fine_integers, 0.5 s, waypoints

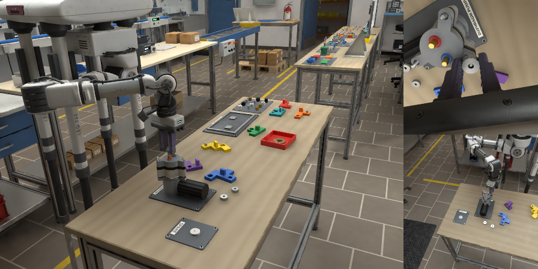R 543 -67 145, 0 -1 -100, -100 2 0, 23. Base. Camera 1315 -788 628, -61 70 -39, 76 64 -4
54315,-6704,14486,21918,-22371,89,2340,0,0,0

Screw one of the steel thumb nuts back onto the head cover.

54499,-6624,14485,4920,-31021,100,2030,4,-11,1
